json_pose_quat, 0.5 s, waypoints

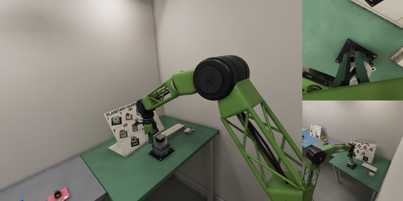R 865 27 69, -1 0 -100, 78 -62 0, 14. Camera 193 434 548, 81 -53 -26, -57 -81 -11
{"arm": {"position": [0.865, 0.027, 0.069], "rotation": [0.001, -0.900, -0.436, 0.004], "gripper": 0.014}}

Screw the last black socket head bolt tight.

{"arm": {"position": [0.853, 0.013, 0.069], "rotation": [0.000, -0.900, -0.435, 0.002]}}
